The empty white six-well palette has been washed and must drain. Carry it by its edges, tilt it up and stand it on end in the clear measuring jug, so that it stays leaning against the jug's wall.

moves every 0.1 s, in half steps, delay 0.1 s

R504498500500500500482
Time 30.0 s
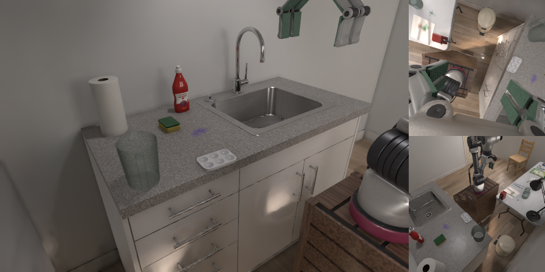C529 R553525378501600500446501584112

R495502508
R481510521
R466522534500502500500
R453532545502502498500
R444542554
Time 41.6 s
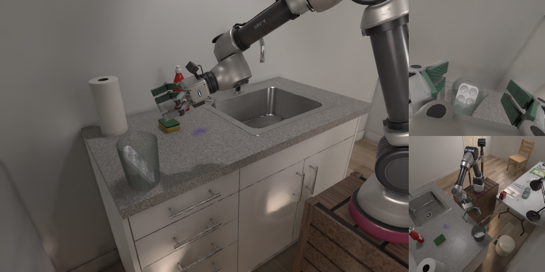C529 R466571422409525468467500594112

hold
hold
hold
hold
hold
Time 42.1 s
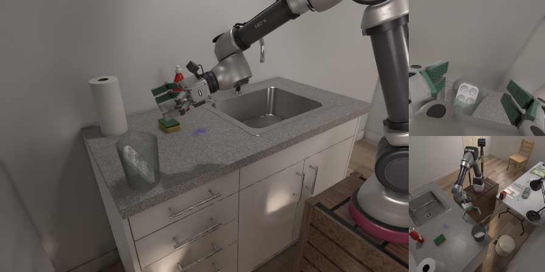C529 R466571422409525468467500594112

hold
hold
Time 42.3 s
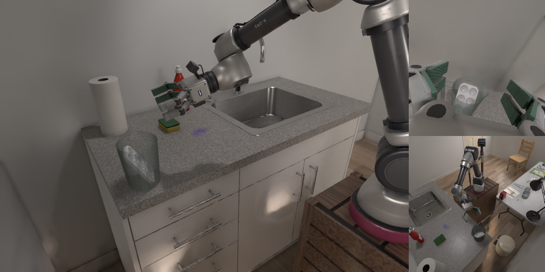C529 R466571422409525468467500594112

hold
hold
hold
hold
hold
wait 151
done
